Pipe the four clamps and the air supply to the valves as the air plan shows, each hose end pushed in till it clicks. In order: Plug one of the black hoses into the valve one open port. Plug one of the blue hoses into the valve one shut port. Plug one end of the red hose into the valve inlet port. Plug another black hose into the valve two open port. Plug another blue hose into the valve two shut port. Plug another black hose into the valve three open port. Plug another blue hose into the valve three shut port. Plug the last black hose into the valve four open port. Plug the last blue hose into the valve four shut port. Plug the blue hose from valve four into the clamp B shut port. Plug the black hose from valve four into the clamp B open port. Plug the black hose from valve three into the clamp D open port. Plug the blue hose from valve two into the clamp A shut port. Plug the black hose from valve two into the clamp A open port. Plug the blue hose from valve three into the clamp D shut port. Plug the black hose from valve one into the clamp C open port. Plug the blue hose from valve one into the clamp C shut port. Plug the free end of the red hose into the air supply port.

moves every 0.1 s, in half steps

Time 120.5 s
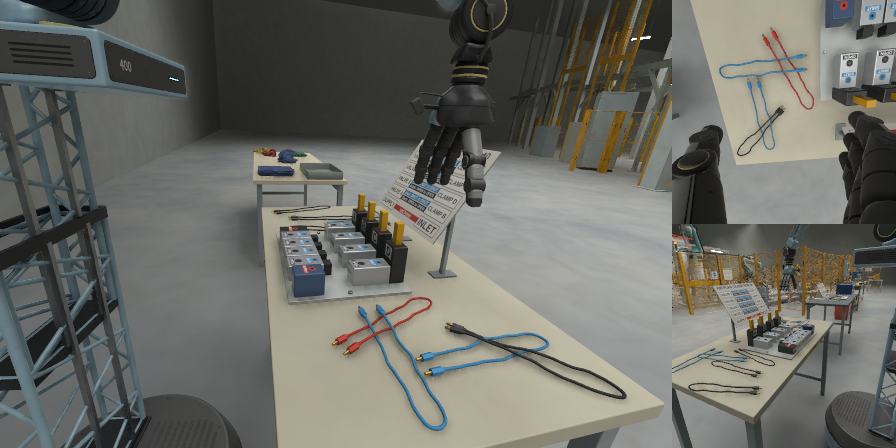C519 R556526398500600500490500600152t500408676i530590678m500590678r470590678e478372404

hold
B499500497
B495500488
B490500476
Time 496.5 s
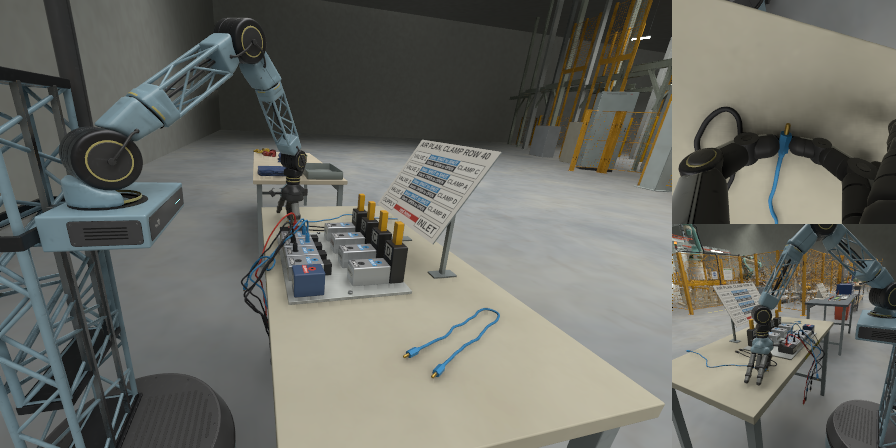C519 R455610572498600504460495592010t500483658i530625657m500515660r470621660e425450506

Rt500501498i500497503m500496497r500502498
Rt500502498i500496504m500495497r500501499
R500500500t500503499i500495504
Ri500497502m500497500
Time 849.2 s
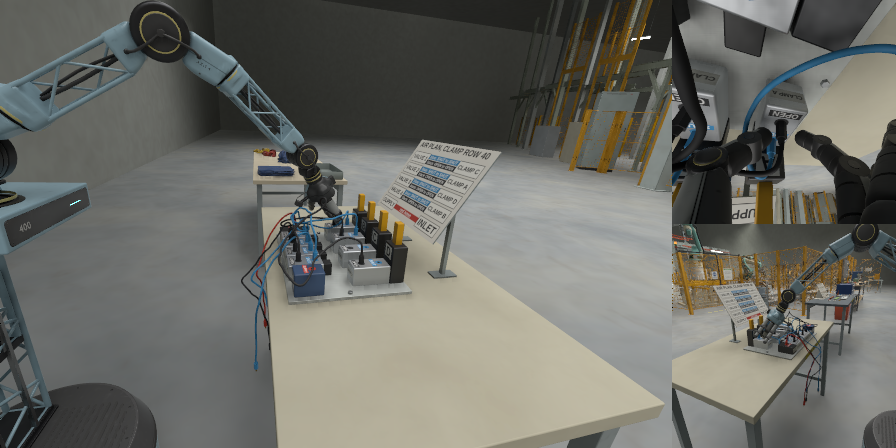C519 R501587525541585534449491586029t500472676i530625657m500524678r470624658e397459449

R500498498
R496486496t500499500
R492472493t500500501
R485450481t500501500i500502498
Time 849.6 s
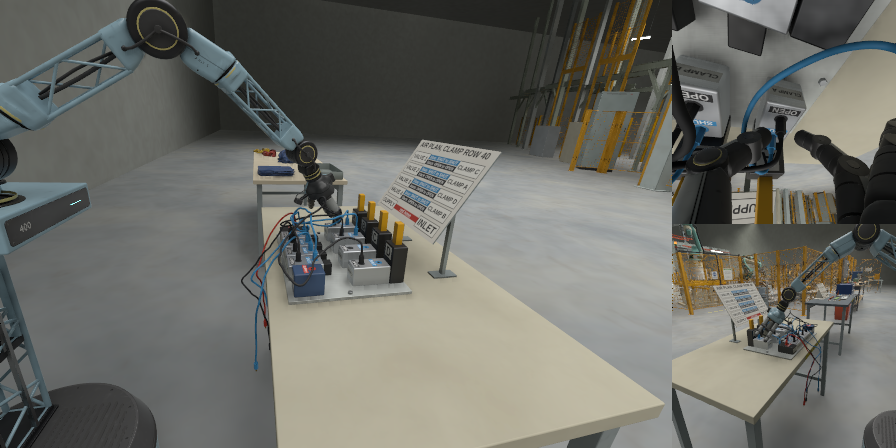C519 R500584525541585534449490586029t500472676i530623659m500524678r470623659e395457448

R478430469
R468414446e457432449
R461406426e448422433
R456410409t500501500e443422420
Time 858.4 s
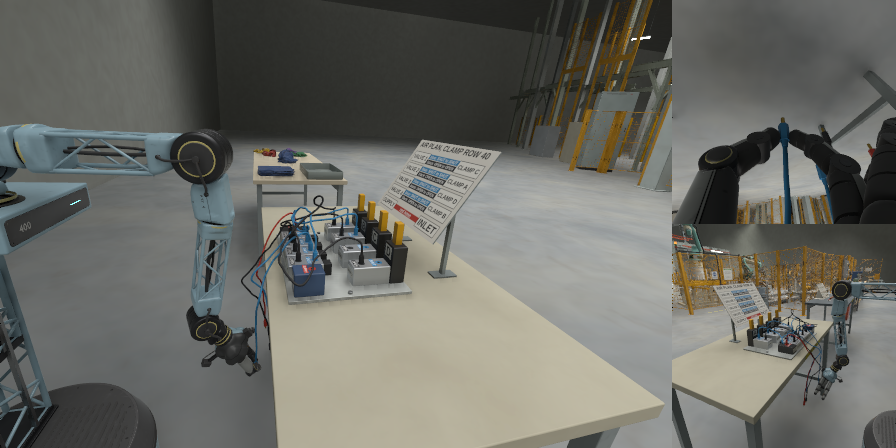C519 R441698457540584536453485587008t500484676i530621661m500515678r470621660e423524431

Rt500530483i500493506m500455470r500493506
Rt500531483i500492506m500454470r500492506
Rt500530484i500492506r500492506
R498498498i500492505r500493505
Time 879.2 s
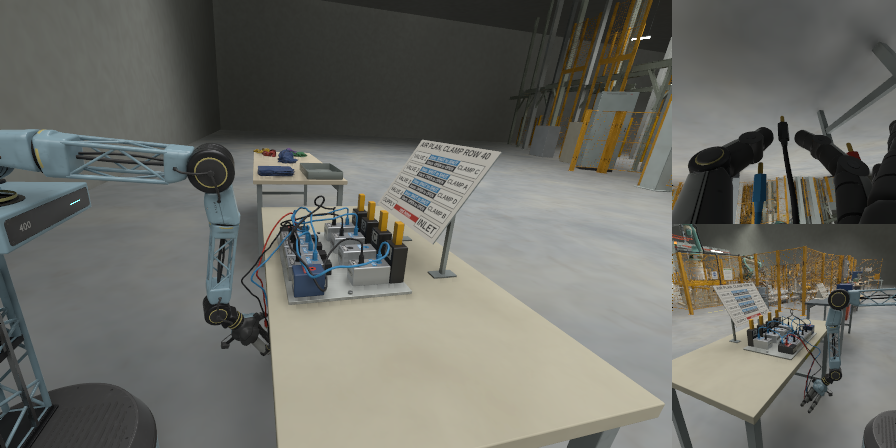C519 R446704487553577535457489589027t500474676i530625656m500524678r470624657e417535455

hold
hold
hold
Rt500504500m500497500
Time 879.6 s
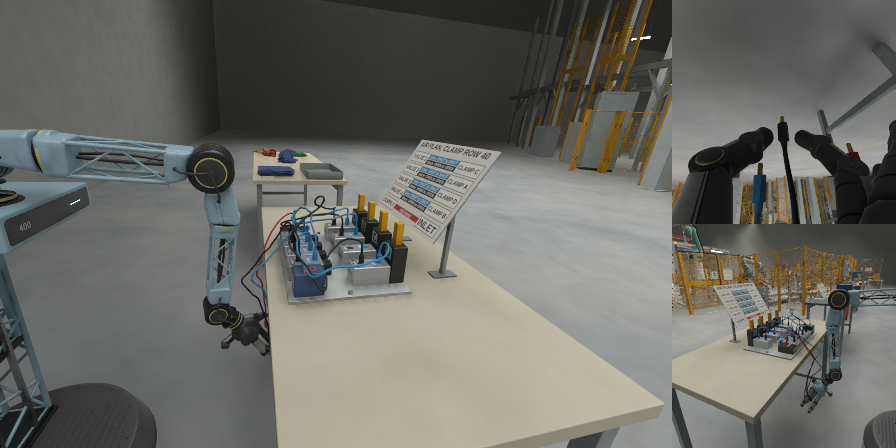C519 R446704487553577535457489589027t500474676i530625656m500524678r470624657e417535455

Rt500506500m500495500
Rm500495500
Rt500506500m500495500
Rt500505500m500495500
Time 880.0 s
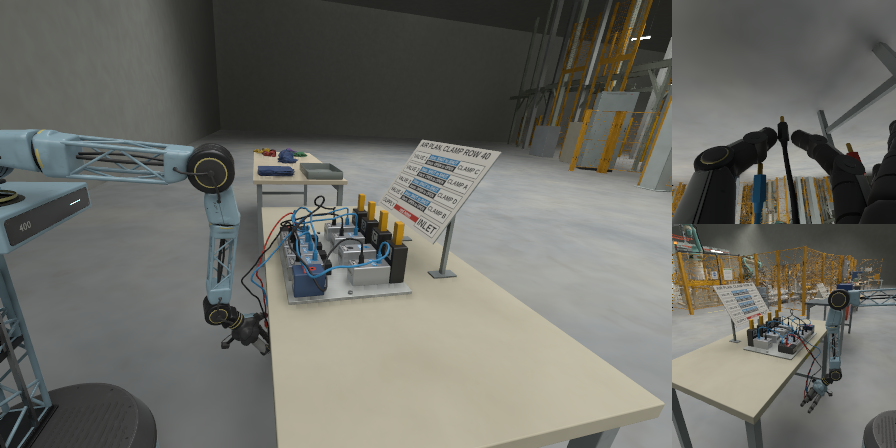C519 R446704487553577535457489589016t500480676i530625656m500519678r470624657e417535455

Rt500505500m500495500
Rt500506500m500495500
Rt500511495i500497503m500484493r500498502
Rt500524488i500493506m500465481r500495505
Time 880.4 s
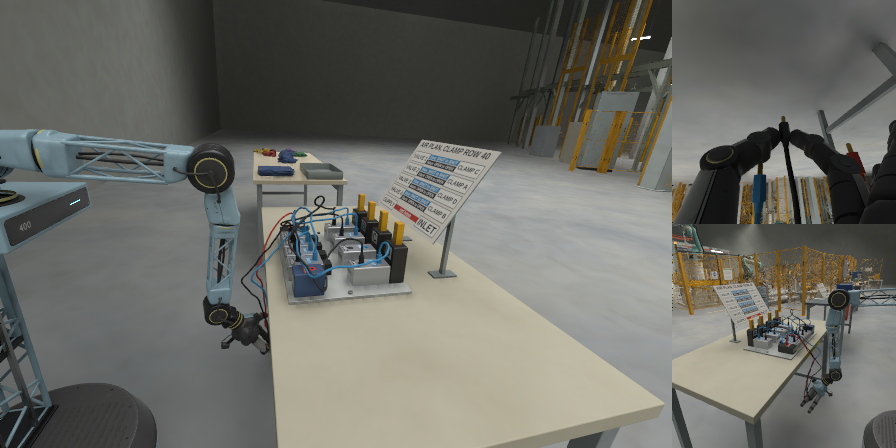C519 R447704487553577535457489589009t500484676i530625657m500516679r470624657e417535455

Rt500534480i500493506m500451467r500493506
Ri500492506m500452469r500492506
Rt500532482i500492506r500492506
Ri500492506r500492506
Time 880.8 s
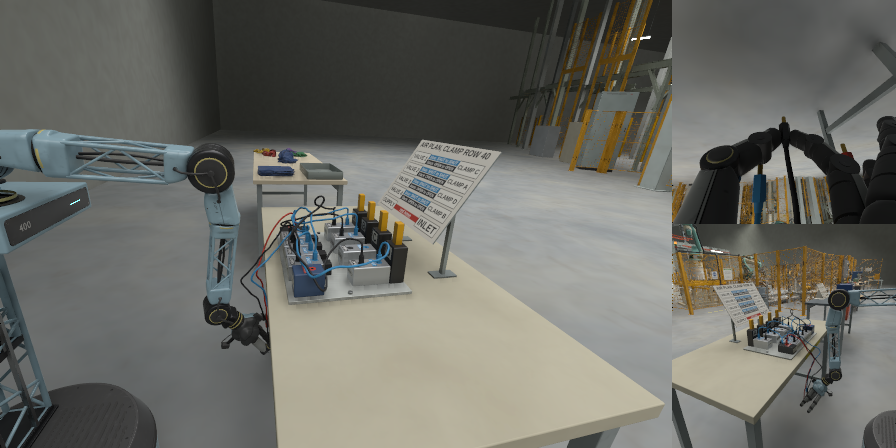C519 R447704487553577535457489589006t500486675i530615665m500515678r470615664e417535455

Ri500492505r500492505
Ri500492505r500492505
Ri500492505r500492505
Ri500492505r500492505
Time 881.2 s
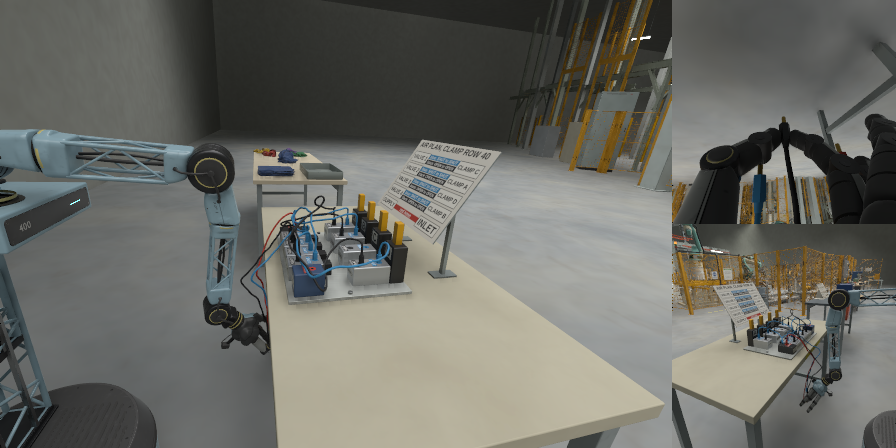C519 R447704487553577535457489589006t500486675i530605671m500515678r470606671e417535455

Ri500492504r500492504
hold
hold
Ri500497501r500496501
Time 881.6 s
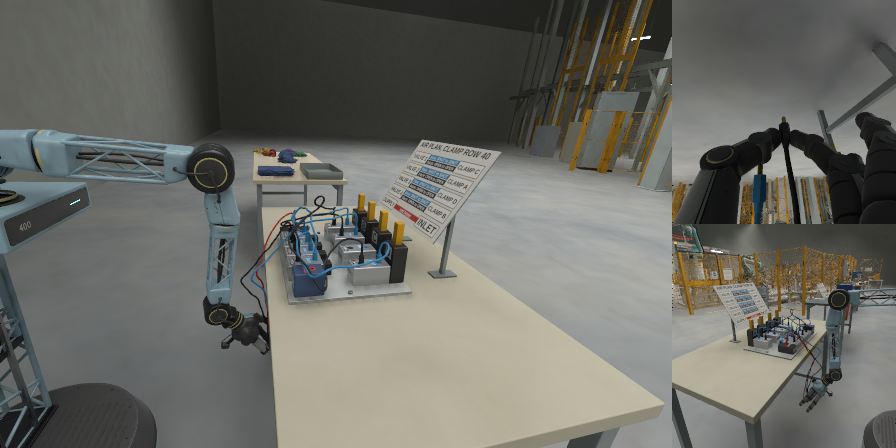C519 R446704487553577535457489589006t500486675i530598675m500515678r470598675e417535455

hold
hold
hold
hold
R490496495
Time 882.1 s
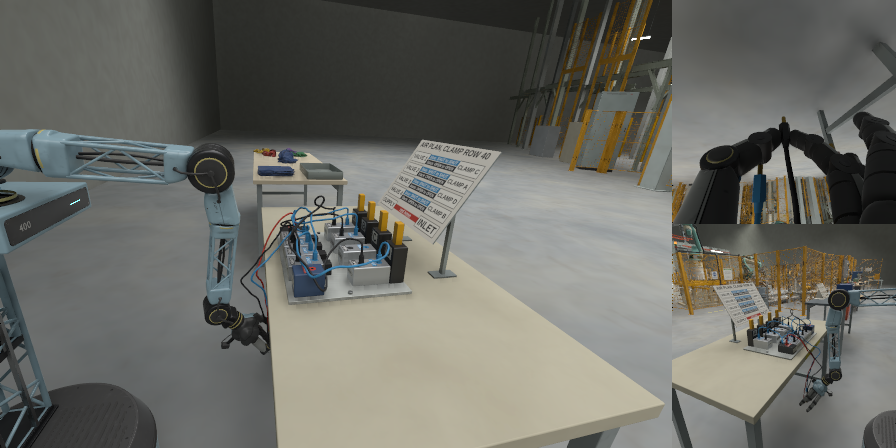C519 R446704487553577535457489589006t500486675i530595676m500515678r470594676e417535455

R479492491
R463486486
R447482479
R432476474e500484502
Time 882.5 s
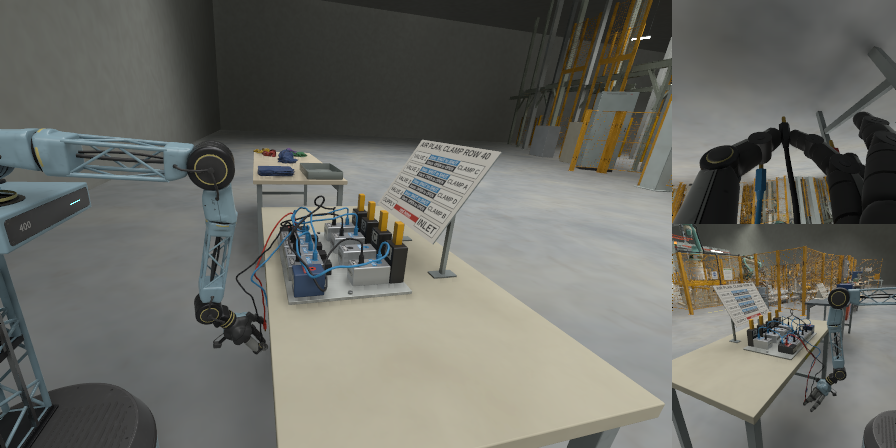C519 R439701484553578535457489589006t500486675i530595676m500515678r470594676e417533455

R426468471498500500500
R430452470494500502500
R438434474490500507500e496432504
R450416477487500511500e497402488
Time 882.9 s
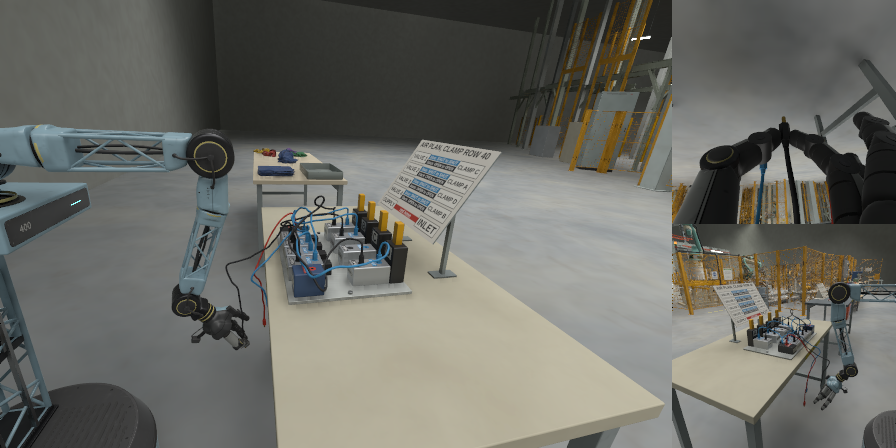C519 R424691478551580532457492590006t500486675i530595676m500515678r470594676e417524457

R459404479485498513500e488380497
R467400482485498515500e475370510
R471400484485498515500e465368512
R475402484485498515500
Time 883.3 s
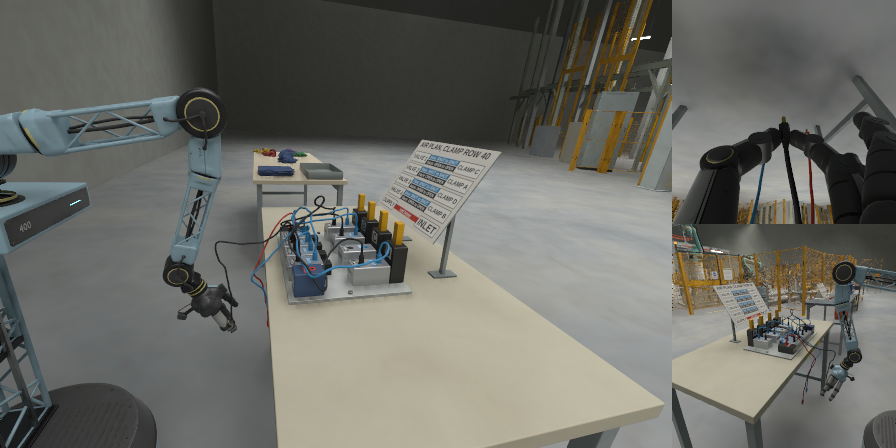C519 R416671474542587524456497590006t500486675i530595676m500515678r470594676e412497457

R475402484487498515500
R475402484487496517500
R477402483487496517500
R479402485489498515500
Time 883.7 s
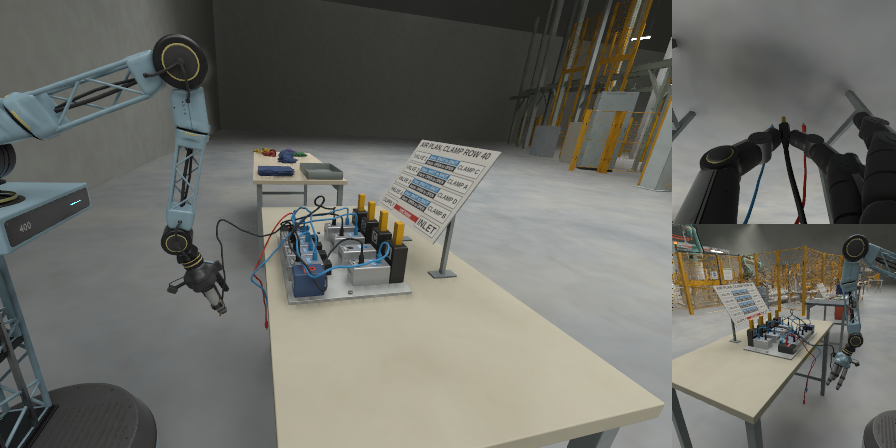C519 R410650470532593517454500589006t500486675i530595676m500515678r470594676e401470458

R481402487489498513500e427386489
R489402489491496511500
R499400492493496508500
R506398494494496506500
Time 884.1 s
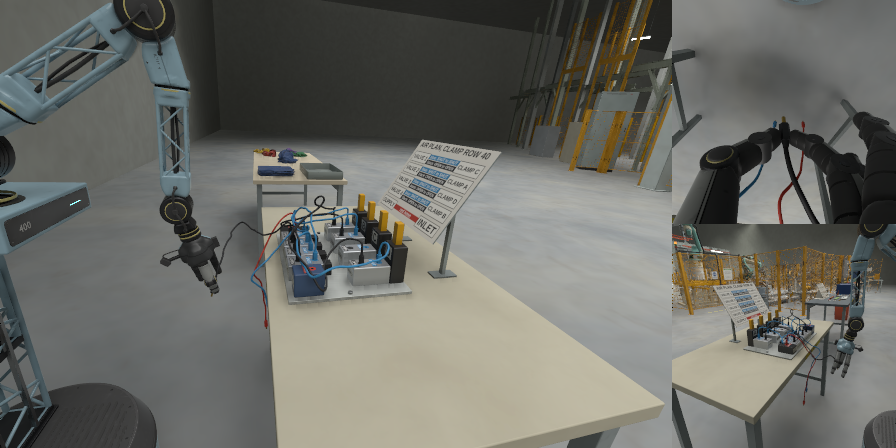C519 R407629467525596511451502587006t500486675i530595676m500515678r470594676e385447454

R516392497498496504500
R522390497
R526386496500496502500
R528384498502496500500
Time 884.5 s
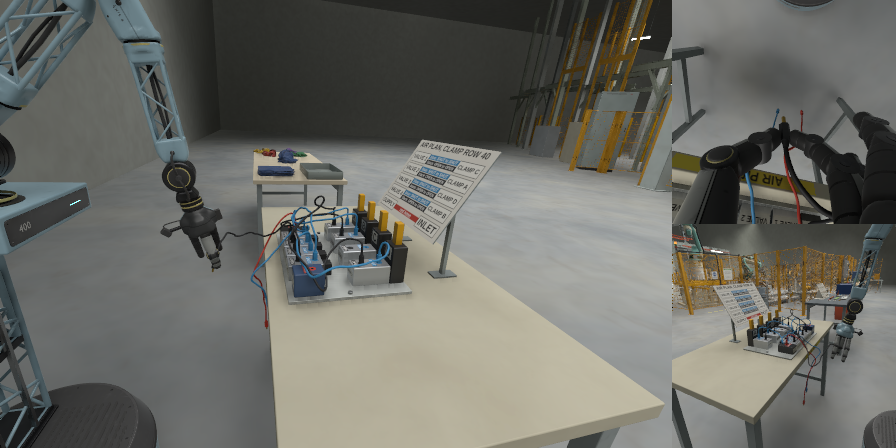C519 R411605466523597512449502586006t500486675i530595676m500515678r470594676e366428443

R530382498504496500500
R530378498506494500500e411440422
R532376498508494497500e409448426
R528382498510494497500e416458435
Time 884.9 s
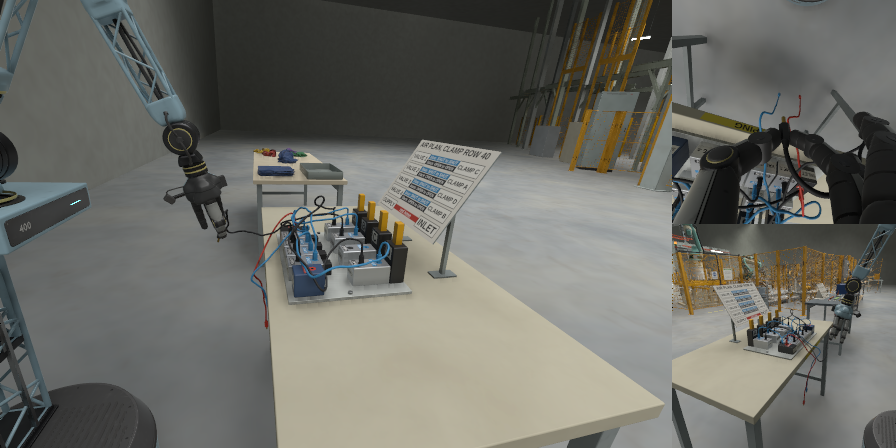C519 R417580466524596516445499584006t500486675i530595676m500515678r470594676e347414428

R528388498510494497500e422468445
R530386498510494497500e423472457
R536378498512492495500e422476469
R550386499512492493500
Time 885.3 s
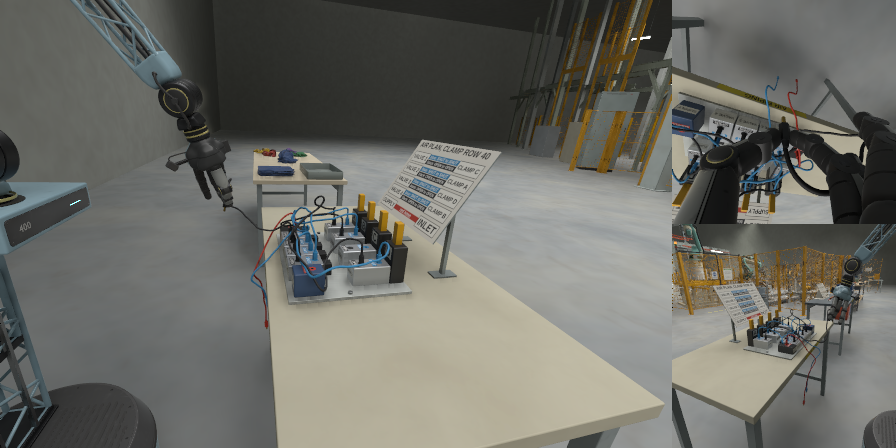C519 R423555465526594524441495581006t500486675i530595676m500515678r470594676e329408419

R568404498512494493500
R592432498511496491500
R612454495509498489500
R626470494507498490500
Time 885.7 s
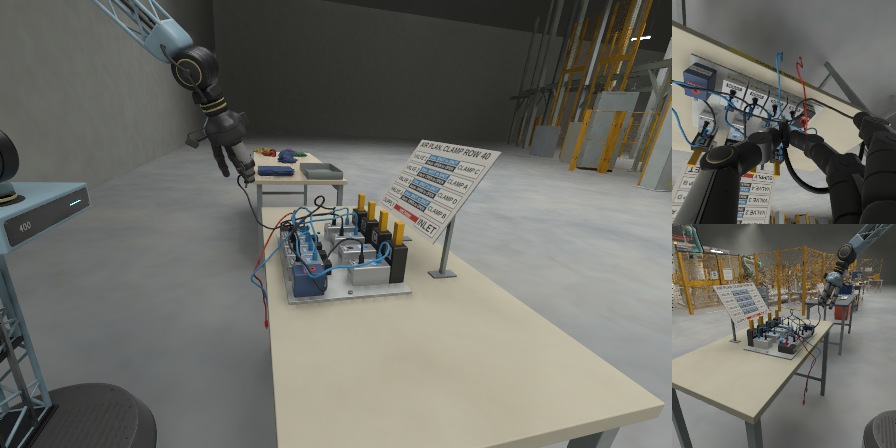C519 R441539464531590531438494578006t500486675i530595676m500515678r470594676e331408416

R632478495507498490500
R634484495507498491500
R636488495509498491500
R636498501509498491500
